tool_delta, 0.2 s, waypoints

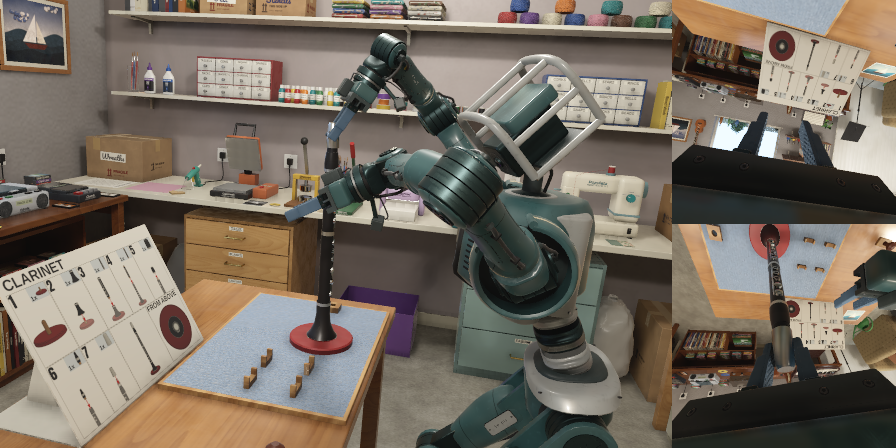R -1 88 1201, -51 86 -7, 14 1 -99, 26. L -61 228 1029, -85 48 20, -23 -1 -97, 45. Base. Camera 586, 1 23 97, 100 -6 0

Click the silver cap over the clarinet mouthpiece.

R499500498500500500474 L499500500 B500500500
